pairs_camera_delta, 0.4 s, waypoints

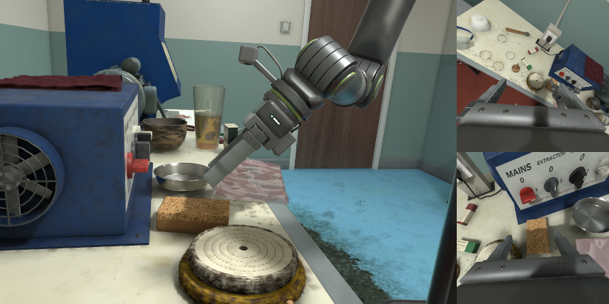R -18 26 529, -73 68 9, 1 -12 99, 86. L 223 -203 258, -71 70 7, -47 -54 70, 110. Camera 251, 5 -96 -26

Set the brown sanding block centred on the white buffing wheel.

R: position x=-27 y=+48 z=+16 rotation rx=+7.9 ry=+3.2 rz=-7.2 | L: position x=+0 y=+0 z=+0 rotation rx=+0.0 ry=+0.0 rz=+0.1
